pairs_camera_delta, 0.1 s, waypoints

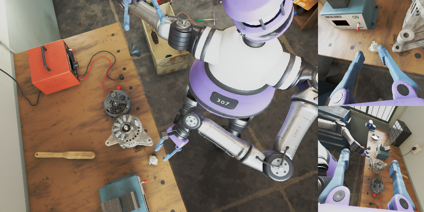R -44 -261 671, 24 97 2, -96 24 -12, 100. L 14 192 893, -54 71 45, -65 -69 31, 36. Camera 977, -5 -37 -93

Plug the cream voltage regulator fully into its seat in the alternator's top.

R: position x=+0 y=+0 z=+0 | L: position x=-19 y=+15 z=+17 rotation rx=+0.1 ry=+0.0 rz=+0.0 grip=-4
